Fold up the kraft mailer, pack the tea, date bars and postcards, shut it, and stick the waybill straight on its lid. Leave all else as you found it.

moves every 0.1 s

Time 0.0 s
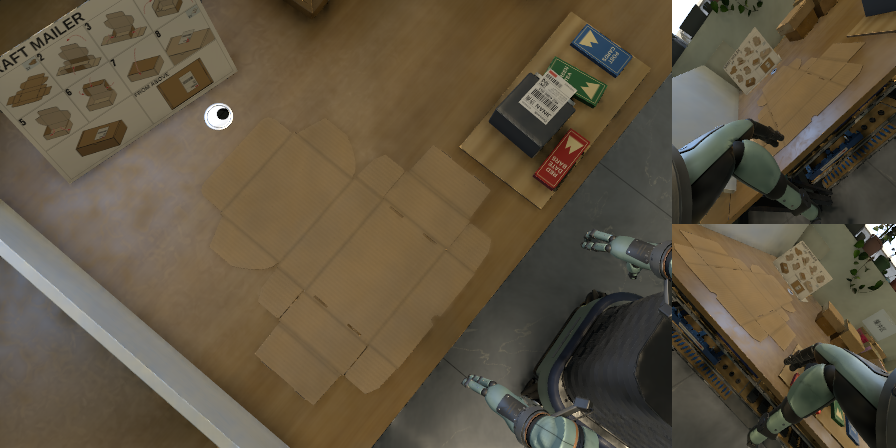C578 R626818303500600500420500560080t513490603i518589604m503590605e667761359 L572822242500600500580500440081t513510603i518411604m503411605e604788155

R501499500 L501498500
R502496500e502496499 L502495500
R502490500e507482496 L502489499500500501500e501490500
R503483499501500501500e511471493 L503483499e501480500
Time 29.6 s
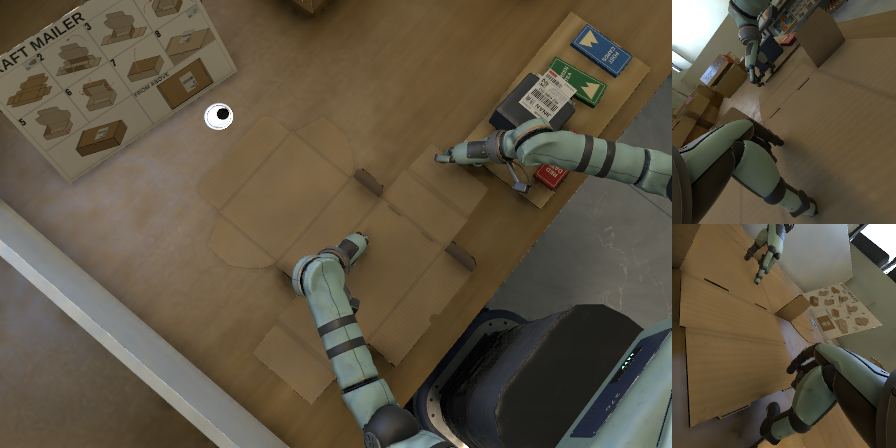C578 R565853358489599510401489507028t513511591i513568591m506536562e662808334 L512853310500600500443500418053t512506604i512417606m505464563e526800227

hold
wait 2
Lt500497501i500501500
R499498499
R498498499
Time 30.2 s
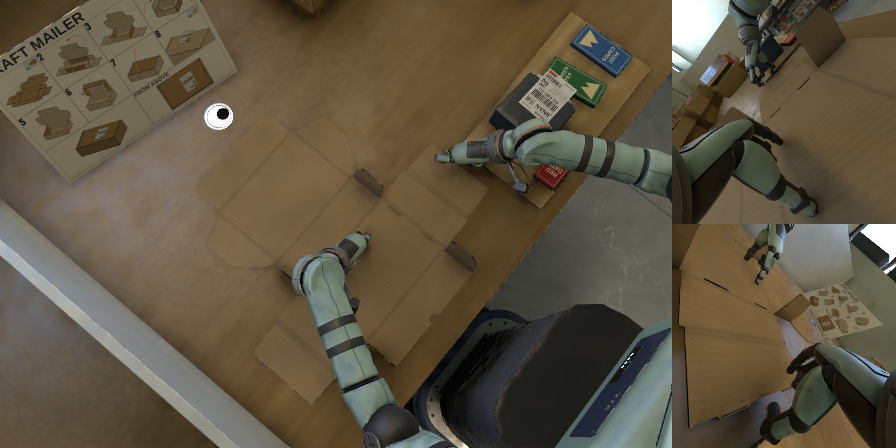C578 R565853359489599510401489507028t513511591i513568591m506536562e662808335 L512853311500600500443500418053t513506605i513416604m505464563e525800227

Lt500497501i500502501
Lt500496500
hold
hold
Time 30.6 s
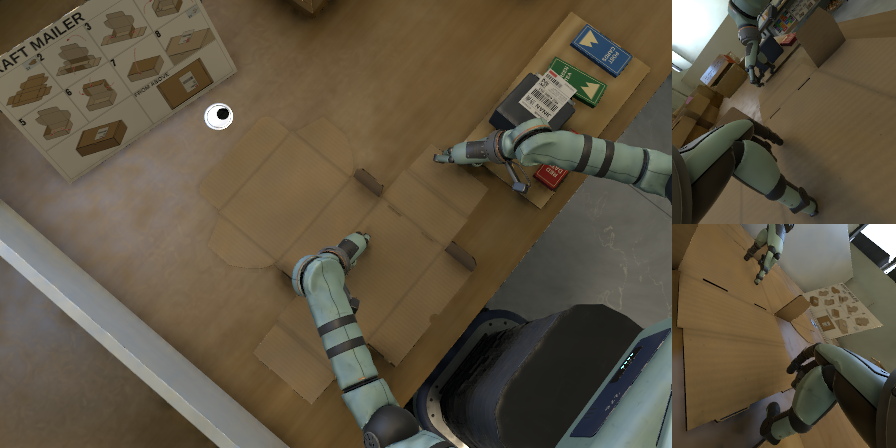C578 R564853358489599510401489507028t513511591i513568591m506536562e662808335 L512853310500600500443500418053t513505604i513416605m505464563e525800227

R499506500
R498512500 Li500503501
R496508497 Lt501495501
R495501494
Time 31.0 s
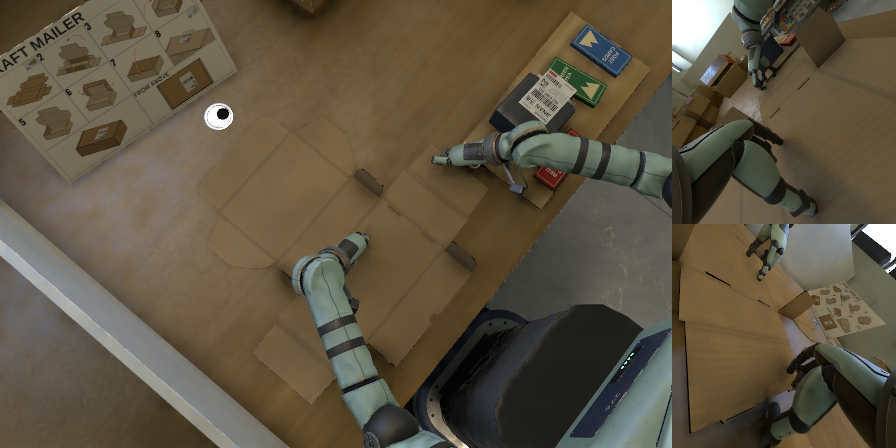C578 R563856358489599510401489507028t512511591i513568591m506536562e661809334 L512853310500600500443500418053t512505604i512416605m505464563e525800227

R495501494497500503500
R496500496493500506500 Li501504501
R498498497490500508500
R499495498487500511500 Lt501494501
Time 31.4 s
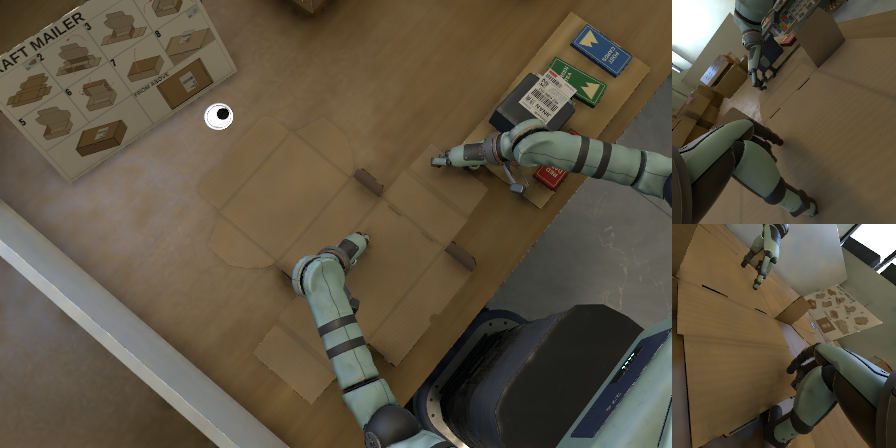C578 R562855357484599503402484508029t509510591i513568591m506536562e661808334 L512853310500600501443500418053t512506604i512416605m505464563e525800228

R498490498486501512500
R498486498486501512500t505501499 Lt501493502
R498484498486500513500t506502499 Li500504501
R497483496487500512500
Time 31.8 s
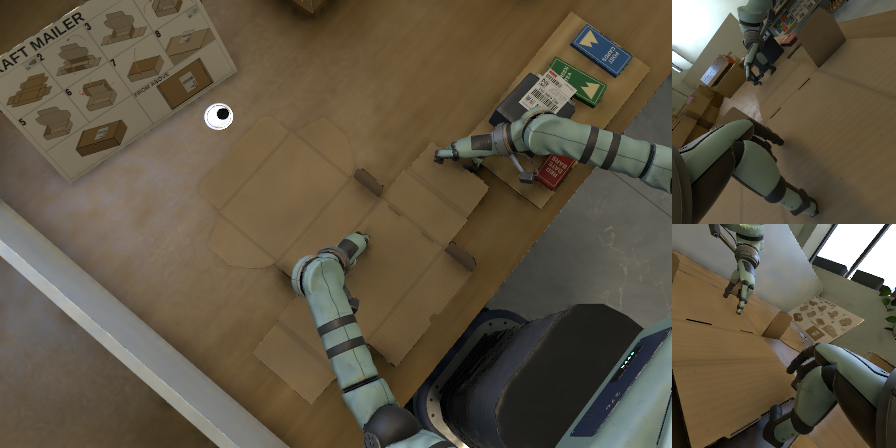C578 R562850356465592480406468513029t510511591i513568591m506536562e664807335 L512853311500600501443500418053t513506604i513417605m505464563e525800227

R494479492492498509500t507501499
R490475488497495505500t507501499 Lt501493501
R486474482504492500500
R483474478510491497500
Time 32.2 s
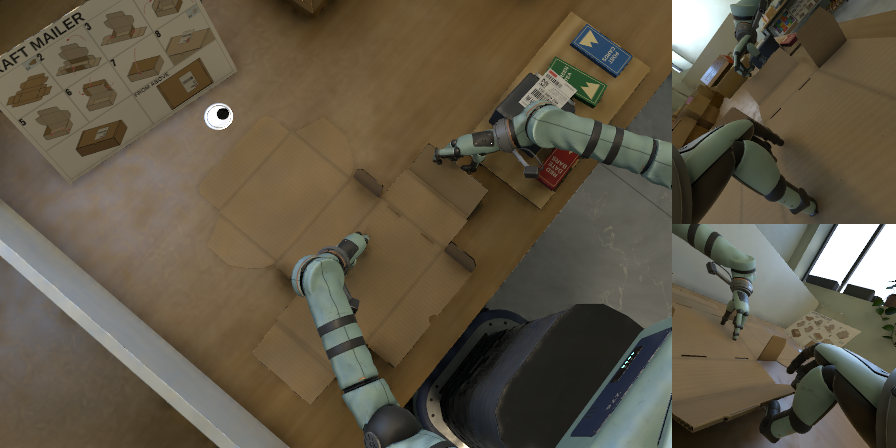C578 R559842353460587473408461510027t514512590i513568591m506536562e664805337 L512853310500600501443500418052t513505604i513417605m505464563e525800227

R483474476511490496500e488491512 Lt501492501
R483475475511488496500
R482477475511488496500t500499500
R482480475510488495500t499499500
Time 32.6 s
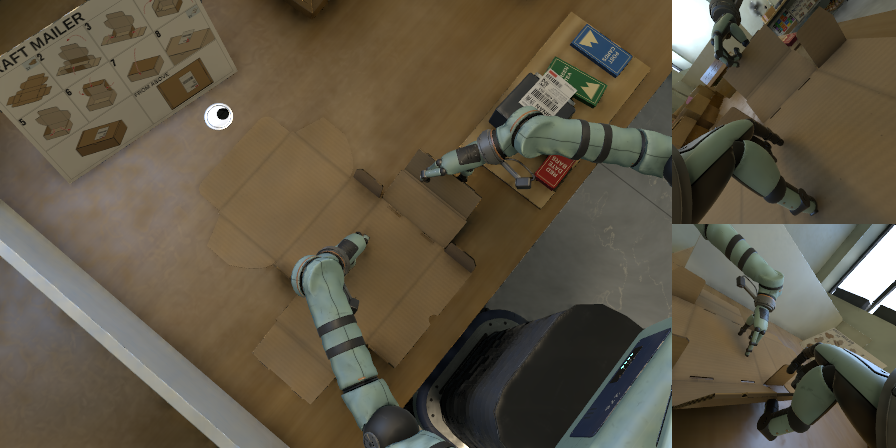C578 R551830341470594484406468486027t517512590i513568591m506536562e657801343 L511853310500600500443500418052t513505604i513417605m505464563e525800227

R480483473509488496500t498499500
R478486471508490497500t498499500
R478489470505492498500
R478493471502493499500t499499500
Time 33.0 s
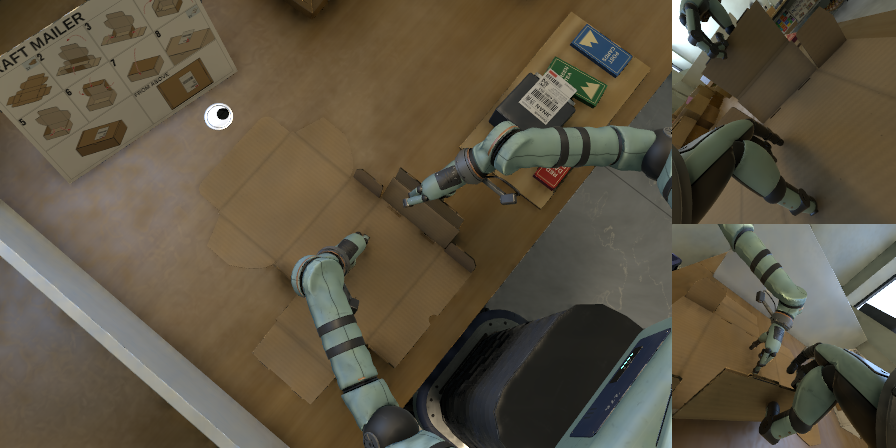C578 R542825329477597492409475468029t513511591i513568591m505537563e645798346 L511853310500600500443500418052t513505604i513417605m505464563e525800227

R479496474500496501500
R484497480
R497492497500503499500t500501499
R511484512501505497500t501502499e507493507 Lt500492502
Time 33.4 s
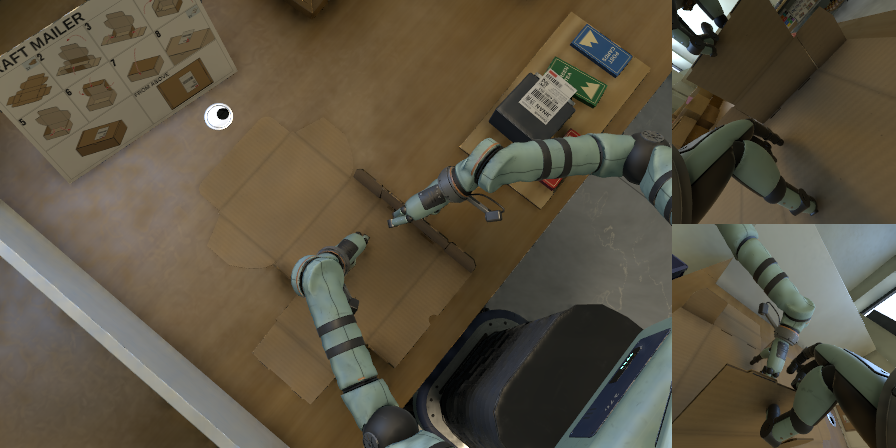C578 R537822322478597492409476466030t513510591i513568591m505537563e638798345 L511853310500600500443500418052t513505604i513417605m505464563e525800227

R525484510506500496500
R534488499510494496500
R535492487512490497500 Lt500492501
R534498478513487499500
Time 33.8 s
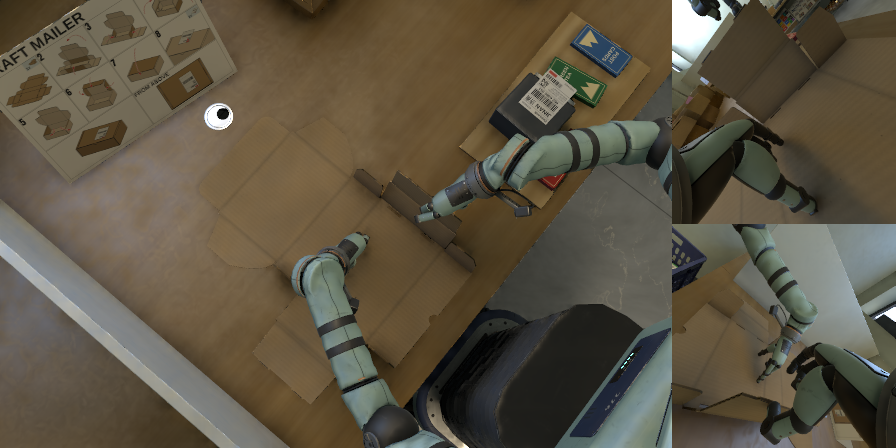C578 R550817323482598504411485457028t513512590i513568591m506537562e646793349 L511853310500600500443500418052t513505605i513417605m505464563e525800227

R532506474513486500500
R529514472512486500500 Li500505501
R527522471512486501500t500499500
R524526472511486501500e517518485
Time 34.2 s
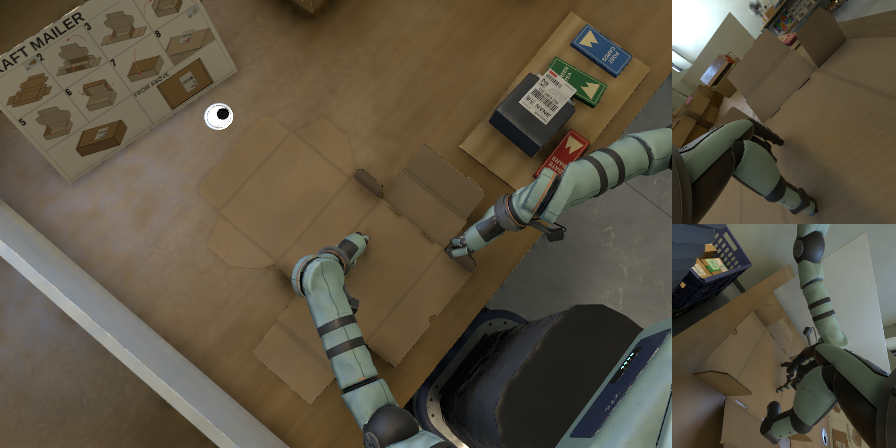C578 R562821313479596518420493440028t513512590i513568591m506537562e655795347 L511853310500600500443500418052t513505604i513417605m505464563e525800227

R518524477508489501500e514517485
R512518483506493502500 Lt501491501
R506511490504496501500
R502505495
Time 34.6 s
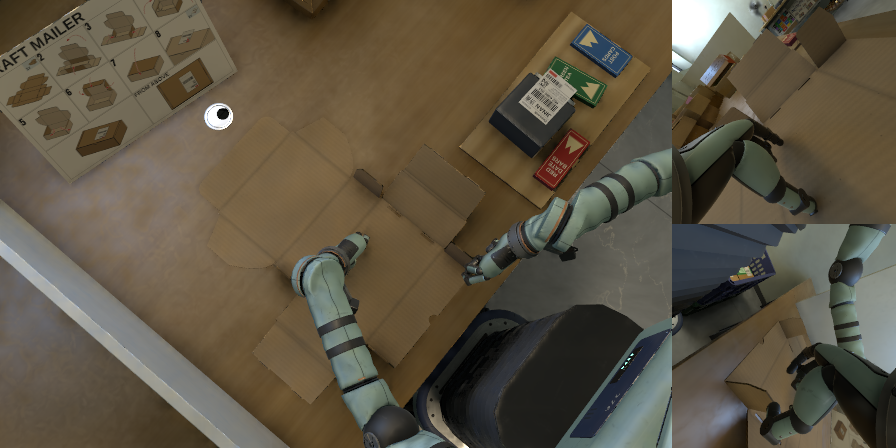C578 R569831304473593526430500428028t513511590i513568591m506537562e660801342 L511853310500600500443500418052t512505604i513417605m505464563e525800227

R501501498500499500500
R500499499 Lt501491502
hold
hold
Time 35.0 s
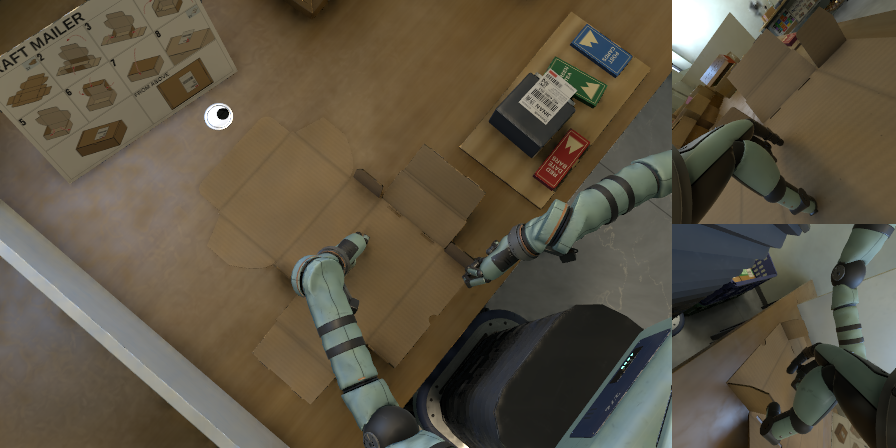C578 R569832304472593526431500428028t513511590i513568591m506537562e660801342 L511853310500600500443500418052t513505604i513417605m505464563e525800227

R498507502501500500500t500502500i500498500
R495516503501500501500t500503500i500497500m500500499 L500506498
R494518504501500502500t500502500i500498500m499500500
R495518504502500502500t500502500i500498500
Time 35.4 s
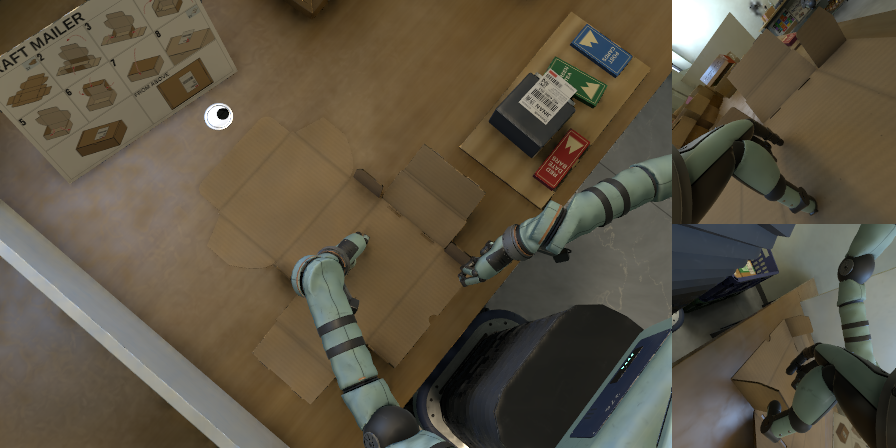C578 R568837305471592527431499428026t513513590i513566592m505537562e661803340 L511853310500600500443500418052t513505605i513417605m505464563e525800228

R495518504502501501500t501506499i501494498m500500498 Lt501491501
R495516503502501501500t501504500i501495500m501500500 Li500506502
R497509501501500501500i501495500m500500501
Ri500496501m500500501
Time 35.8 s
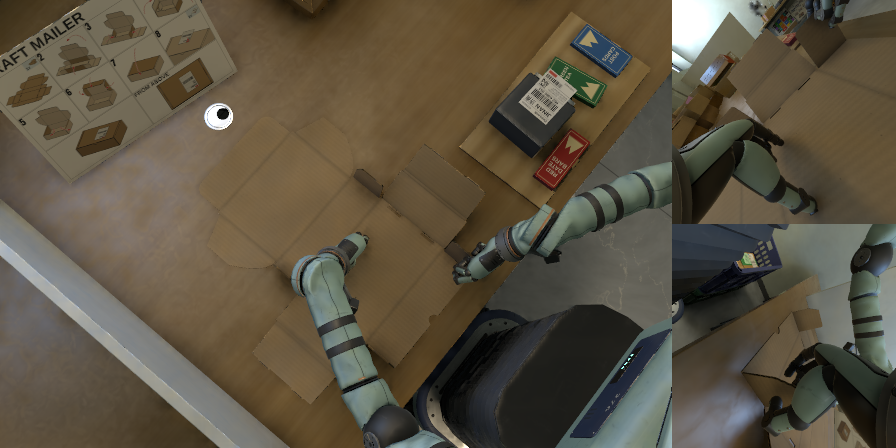C578 R565844306470591529430500428018t514517590i514560591m505536562e661805337 L511853310500600500443500418052t513504604i513417606m505464563e525800228

R500499500t500501500i500496500 Lt500493501i500502500
Rt500503500i500495500 Lt500492501i500505501m500500499
Rt500504500i500495500 Lt500487502i500509502m500500497
Rt501504500i501495500 Lt500485502i500511502
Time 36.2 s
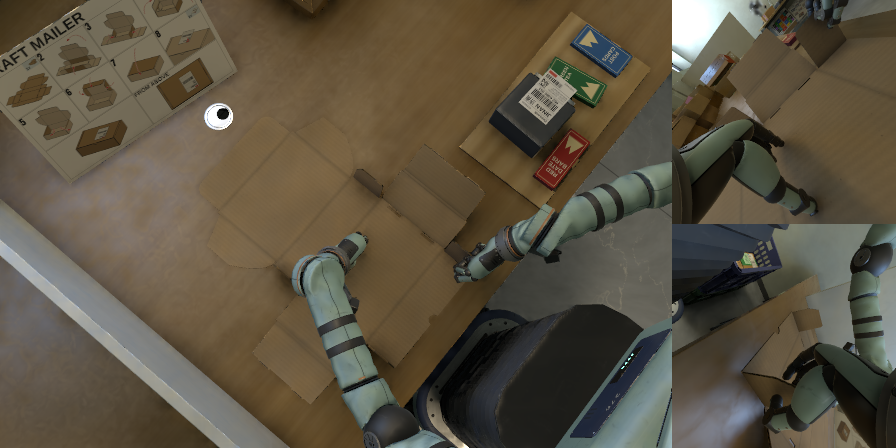C578 R566844306470591529430500428014t514519590i514555591m505536562e661805337 L511853310500600500443500418051t513505604i513419606m505464562e525800228

Rt501504500i501495500 Lm500500497
Rt501504500i501495500 Lt501484502i501511502m500500497
Ri500495500 Lt501483502i501512502
Rt500503500i500495500 Li501513502m500500497
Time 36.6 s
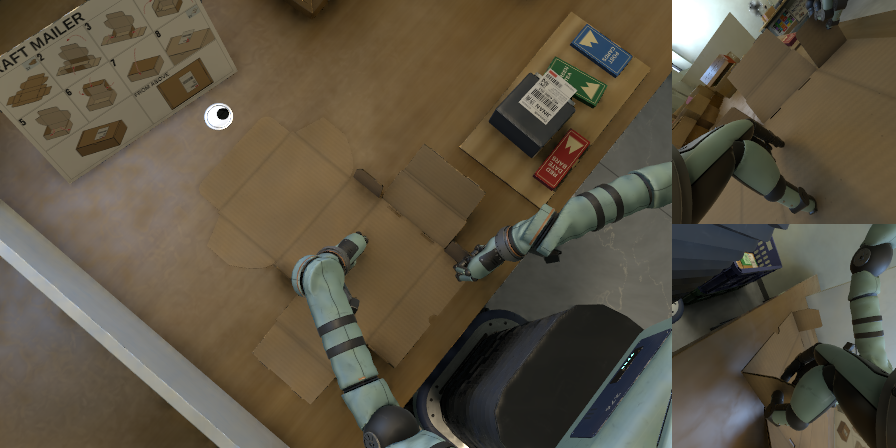C578 R566844306470591529430500428006t515524591i516549592m505536562e661805337 L511853310500600500443500418050t513504605i512420606m505464558e525800228

Rt500504500i501495500 Lt501482501
Rt500504500i501495500 Lt501482501i501513501m500500497
Rt500500499i500499500 Li501513501
Rt500503498i500498498m500500499 Lm500500498
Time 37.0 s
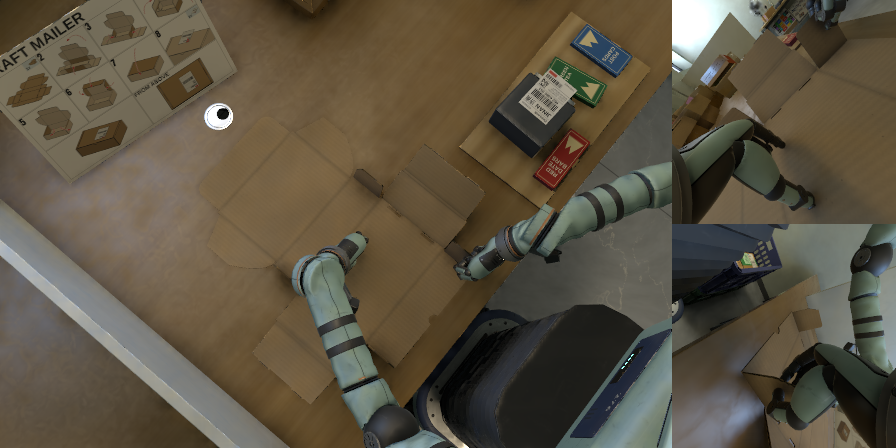C578 R566844306470591529430500428001t515527591i516544592m505537562e661805337 L511853311500600500443500418045t513500605i513422607m506464555e525800228

Rt501507496i501495496m500500497 Lt500488501i500510501m500499498
Rt501511494i502491493 Lt500492501i500507501
Rt501510495i502493495m500500497 Lt500495501i500504501m500499499
R498498501499500499500t501512495i501491496m500500497 Lt500497500i500502500
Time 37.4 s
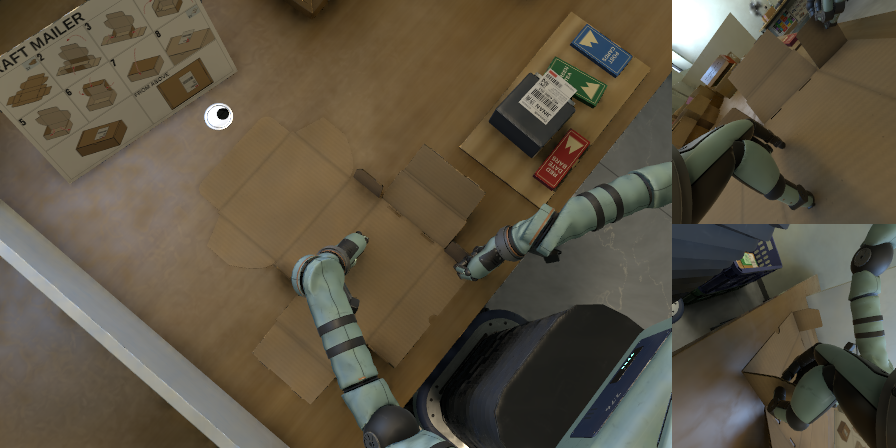C578 R566845306470591529431500428000t515529589i517541589m505537559e661805337 L512853311500600500443500418045t513500605i513422607m506463553e525800228

R491492507495500495500 Lt500496500
R482487515491500490500i502491495m500500497 Lt500492501i500506501m500500501
R476489520488500487500t501513494 Lt501491501
R473493522487500487500t501512494m500500498e463481517 Lt501493501i501504501
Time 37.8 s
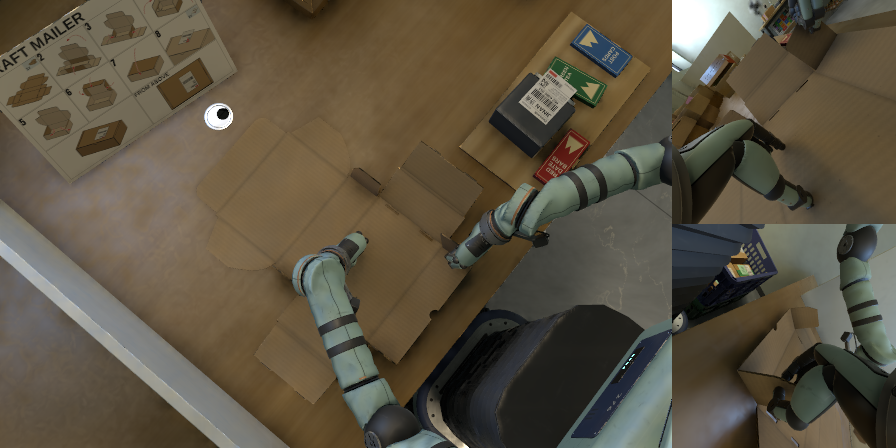C578 R560841311482597518431500428000t516528590i517540590m505538556e651799345 L511853311499600500443500418043t511499605i511424607m505462553e525800228

R472498522487500487500m500500498e463486510 Lm500500499
R473505522488500487500e463490504 Lt502493501
R475512520488500488500 Li502504501
R480515516489501490500t500510496i501494497m500500499 Lt502492501
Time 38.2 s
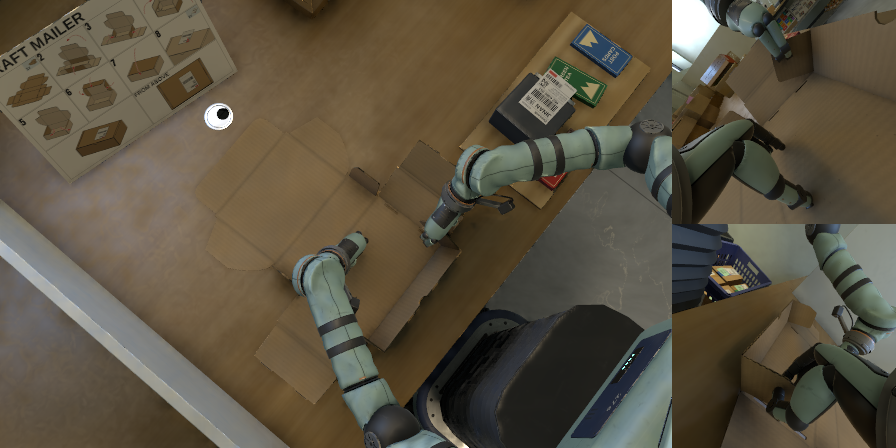C578 R551841319499600501431500428000t516527590i517539589m505539555e634793347 L511853311499600500443500418043t511499605i511424607m506462553e525800228

R489511509494501494500t500504499i500498499 Lt502491501i502506501
Rt501500500i500501501m500499500 Lt502490501i502507501
Rt500499500i500502501m500499500
R500502499t500498500i500503501 Lt501489501i501508501
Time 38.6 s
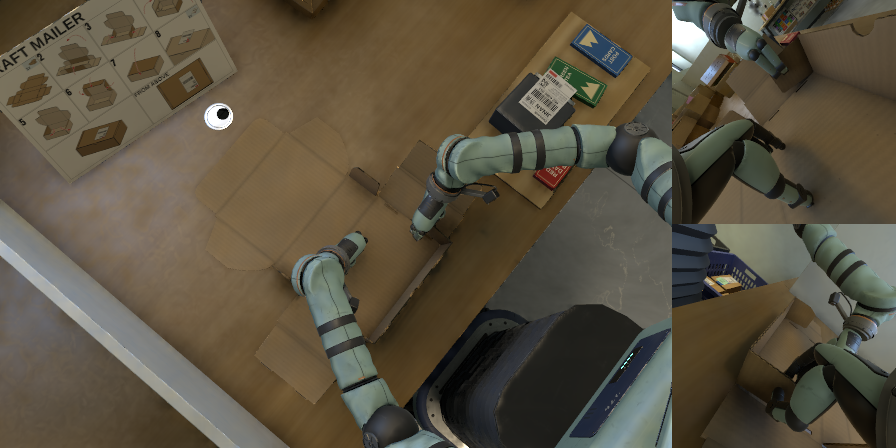C578 R547845322507600493431500428000t516526590i517540589m505539555e630793346 L511852311499600500443500418043t512498606i512424607m506462552e525800228

Rt500497500i500503501 Li501509501
Rt499494500i499507501m500499501
Rt498490501i498514501m500499504 Lt502487500i502511500
Rt498494501i498513501 Lt502486500i502512501
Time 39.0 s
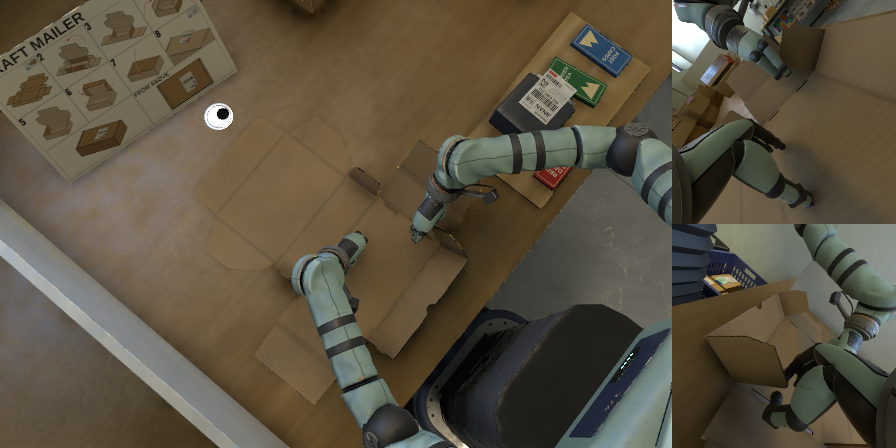C578 R547845322507600493430500428007t516522590i516545591m505538556e630793346 L511852311499600500443500418043t512498606i511424607m506462552e525800227

Rt499499500m500499504
R500497500t499501500i499506501m500499503 Lt501489501i501509501
R500489499502501502500t500502500i499504500m500499503 Lt501493501i501505501
R500480498504503504500t499499500i499505500 Lt501496500i501503500
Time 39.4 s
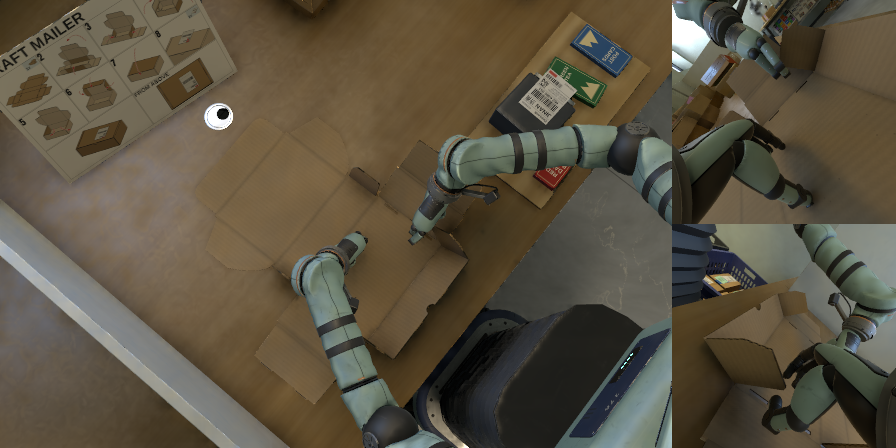C578 R547843322505600495430500429016t514518591i514558592m505537561e631793347 L511852311500600501443500418042t512498606i511424607m506462552e525800227

R500477497504505504500 Lt501497500i501501500
R500476495503508503500 Lt501493500i501505500
R500474492502513502500t500497500i500503500 Lt501495501i501503501
R500472488501518501500 Lt501498500i501501500
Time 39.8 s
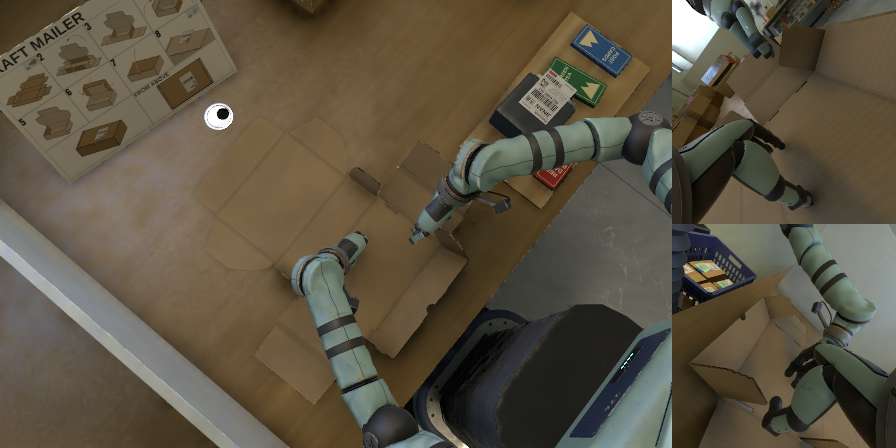C578 R547834320500600499423500436019t513517591i514562592m505536562e635789350 L511852311500600501443500418043t511498605i511423607m506462552e525800227

R500474484500522500500t499495500i500505500 Lt501500500i501499500m500500501
R500477481500525500500t499496500i499504500 Lt501499500i501500499m500500502
R500482478500527500500e494505495
R499487476499527499500t500497500i499502500e488511491
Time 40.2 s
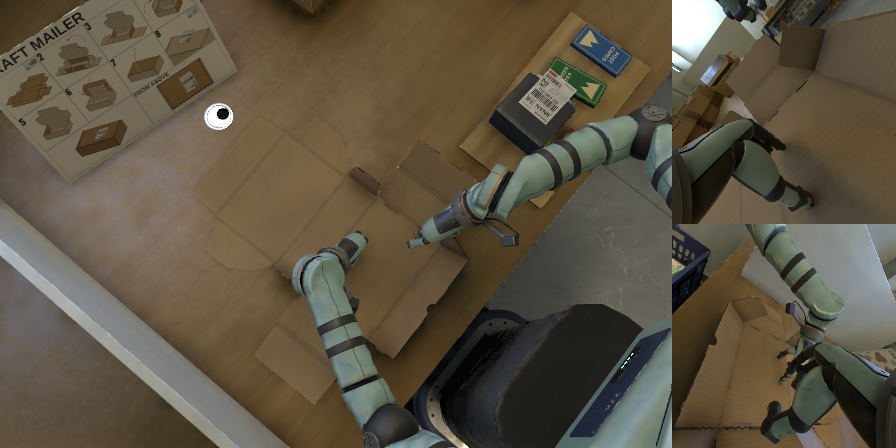C578 R547823312499600501404500472027t513512591i513567592m505536562e635788351 L511853311499600500443500418043t511499605i511425607m506462554e525800228

R497492474499528500500t500497500i500503500 Lm500500501
R496497472500528500500
R494500469500527500500
R493503468500526500500
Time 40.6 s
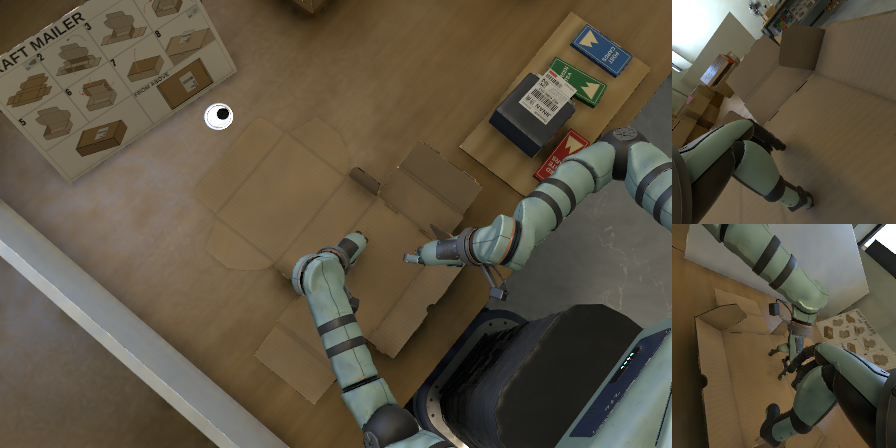C578 R546821299499600500401499514031t513509591i513570592m505536562e624795343 L511853311499600500443500418043t511499605i511425607m505462555e525800228

R493504470500523499500
R494505475500518499500
R496504484500511500500
R498502493500506500500
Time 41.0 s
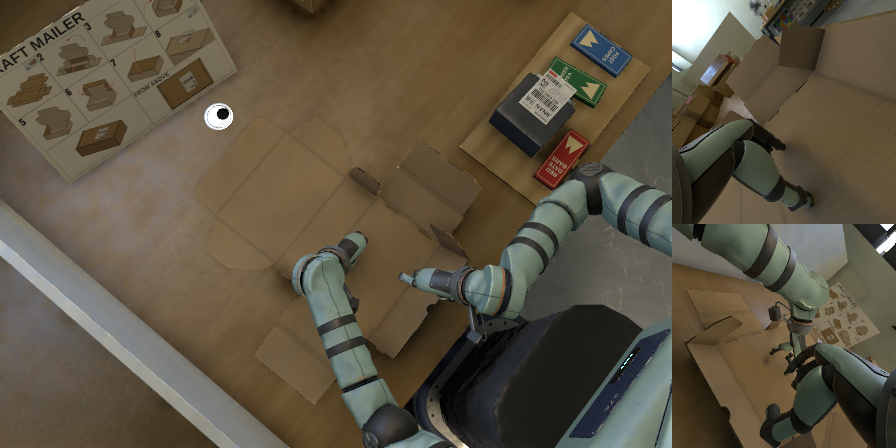C578 R543823289500600500409500541031t513509591i513570592m505536562e615802330 L511853311499600500443500418043t511499605i511425607m505462555e525800228

hold
R500499499
hold
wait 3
R500500500
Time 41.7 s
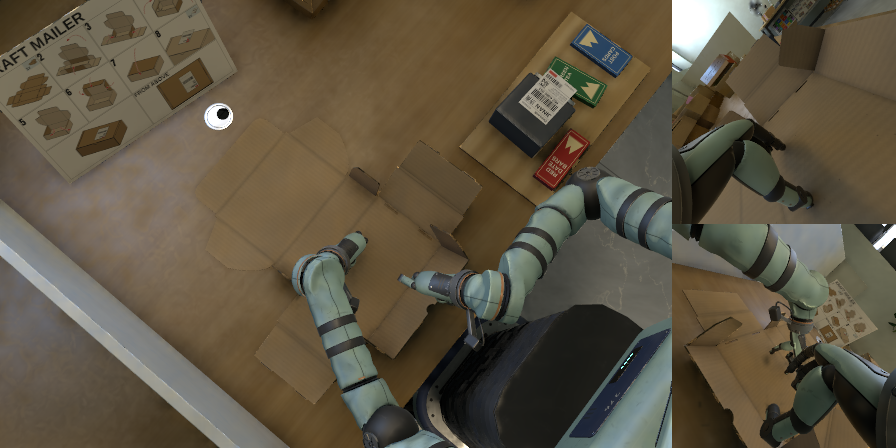C578 R543823288500600500409500542031t513509591i513570592m505536562e614803329 L511853311499600500443500418043t511499605i511425607m505462555e525800228

R500500501
hold
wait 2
Rt500499501i500501502m500500501
Rt501496507i500505508m500501510
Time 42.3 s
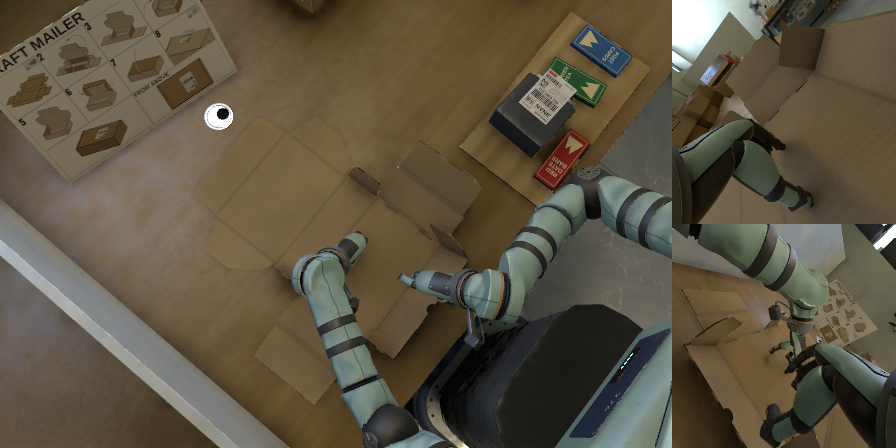C578 R543823289500600500409500542031t513509591i513570592m505536562e615803329 L511853311499600500443500418043t511499605i511425607m505462555e525800228

Rt502491511i502512512m499508527
Rt501485511i503514510m498532539
Rt499485506i505511505m499550531
Rt500490501m500544514
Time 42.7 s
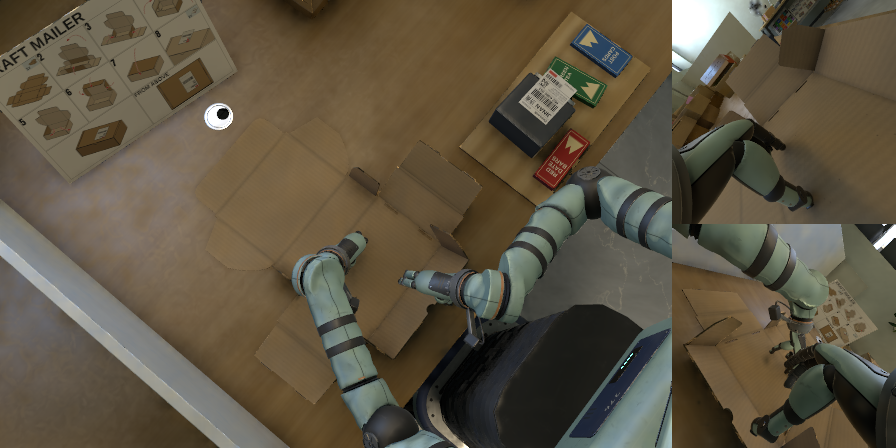C578 R543823289500600500409500542069t514494604i516587605m503564603e615803329 L511853311499600500443500418043t511499605i511425607m505462555e525800228

Rt499496500i502503500m500522502
Rt499498499m500509499
Rt499499500
Rm500503500
